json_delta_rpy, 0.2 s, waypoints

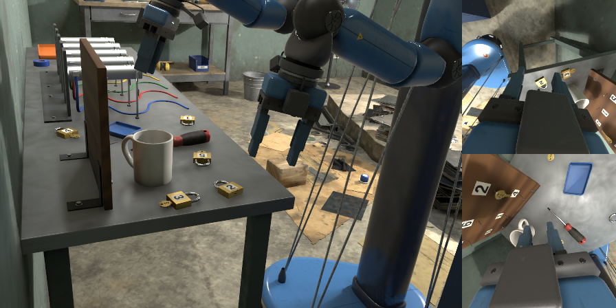R 620 -80 202, 35 7 -94, -49 -83 -24, 33. L 469 267 134, 21 -2 -98, 94 -27 21, 58. Camera 780 853 408, -34 -85 -39, -94 34 7

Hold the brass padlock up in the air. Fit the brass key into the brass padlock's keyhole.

{"right": {"position": {"x": 14.3, "y": 2.8, "z": 4.6}, "rotation": {"roll": -3.8, "pitch": -0.5, "yaw": 7.5}}, "left": {"position": {"x": 6.6, "y": -28.4, "z": -14.3}, "rotation": {"roll": -4.1, "pitch": 2.8, "yaw": 7.9}}}
